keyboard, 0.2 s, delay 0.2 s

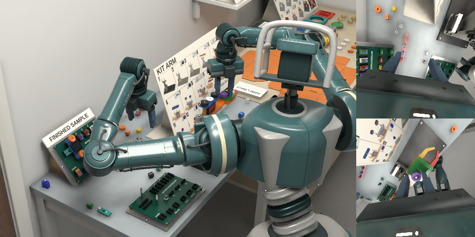R 155 919 1576, -1 100 -1, 96 1 28, 33. L -114 964 1477, 9 98 16, 86 1 -51, 72. Base. Camera 1935, 0 54 84, 100 0 0

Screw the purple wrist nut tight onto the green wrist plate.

R> x19
